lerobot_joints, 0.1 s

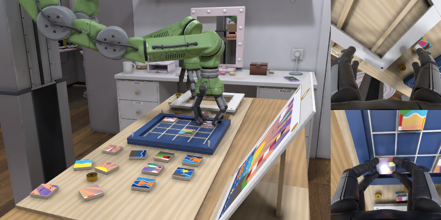R joints -26 35 22 36 142 114 -11, 590 47 44, 0 0 -100, -100 1 0, 28, tips 18 -22 145, 18 23 146, -18 23 146, -18 -24 146. L joints 12 -22 67 65 125 142 -118, 453 277 85, 0 0 -100, 64 -77 0, 126, tips 18 74 147, 18 -74 147, -18 -74 147, -18 74 147. Torso joints 790. Base. Camera 847 -983 400, -36 89 -29, 93 37 -3
{"right_j1.pos": -25.7, "right_j2.pos": 35.0, "right_j3.pos": 21.7, "right_j4.pos": 36.3, "right_j5.pos": 142.5, "right_j6.pos": 113.7, "right_j7.pos": -11.4, "right_grip.pos": 22, "right_thumb_x.pos": 18.4, "right_thumb_y.pos": -21.8, "right_thumb_z.pos": 145.5, "right_index_x.pos": 18.4, "right_index_y.pos": 22.5, "right_index_z.pos": 146.0, "right_middle_x.pos": -18.4, "right_middle_y.pos": 22.8, "right_middle_z.pos": 146.0, "right_ring_x.pos": -18.4, "right_ring_y.pos": -24.1, "right_ring_z.pos": 146.4, "left_j1.pos": 12.2, "left_j2.pos": -22.2, "left_j3.pos": 66.8, "left_j4.pos": 65.4, "left_j5.pos": 124.6, "left_j6.pos": 142.3, "left_j7.pos": -118.2, "left_grip.pos": 100, "left_thumb_x.pos": 18.4, "left_thumb_y.pos": 74.0, "left_thumb_z.pos": 146.6, "left_index_x.pos": 18.4, "left_index_y.pos": -74.0, "left_index_z.pos": 146.6, "left_middle_x.pos": -18.4, "left_middle_y.pos": -74.0, "left_middle_z.pos": 146.6, "left_ring_x.pos": -18.4, "left_ring_y.pos": 74.1, "left_ring_z.pos": 146.5, "t1.pos": 790.4, "forward.pos": 0.0, "left.pos": 0.0, "turn_left.pos": 0.0}

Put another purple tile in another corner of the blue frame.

{"right_j1.pos": -25.6, "right_j2.pos": 34.8, "right_j3.pos": 22.3, "right_j4.pos": 36.4, "right_j5.pos": 142.0, "right_j6.pos": 114.5, "right_j7.pos": -11.9, "right_grip.pos": 31, "right_thumb_x.pos": 18.4, "right_thumb_y.pos": -27.9, "right_thumb_z.pos": 146.5, "right_index_x.pos": 18.4, "right_index_y.pos": 28.1, "right_index_z.pos": 146.5, "right_middle_x.pos": -18.4, "right_middle_y.pos": 28.3, "right_middle_z.pos": 146.5, "right_ring_x.pos": -18.4, "right_ring_y.pos": -27.5, "right_ring_z.pos": 146.5, "left_j1.pos": 12.2, "left_j2.pos": -22.1, "left_j3.pos": 66.8, "left_j4.pos": 65.4, "left_j5.pos": 124.6, "left_j6.pos": 142.3, "left_j7.pos": -118.2, "left_grip.pos": 100, "left_thumb_x.pos": 18.4, "left_thumb_y.pos": 74.0, "left_thumb_z.pos": 146.6, "left_index_x.pos": 18.4, "left_index_y.pos": -74.1, "left_index_z.pos": 146.5, "left_middle_x.pos": -18.4, "left_middle_y.pos": -74.0, "left_middle_z.pos": 146.5, "left_ring_x.pos": -18.4, "left_ring_y.pos": 74.1, "left_ring_z.pos": 146.5, "t1.pos": 790.3, "forward.pos": -0.2, "left.pos": 0.0, "turn_left.pos": 0.0}
